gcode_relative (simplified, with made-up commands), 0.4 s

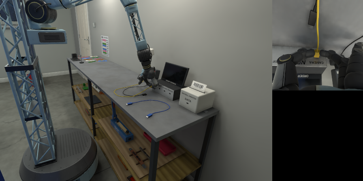R 730 -277 45, 35 9 -93, -16 99 3, 12, tips 0 -20 157, 30 120 161, 0 15 159, -30 122 160. Camera 110 -1228 480, 42 82 -38, 90 -44 2

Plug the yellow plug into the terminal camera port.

G91 G1 X4.8 Y0.5 Z-0.1 A0.0 B0.0 C0.0 S0.0
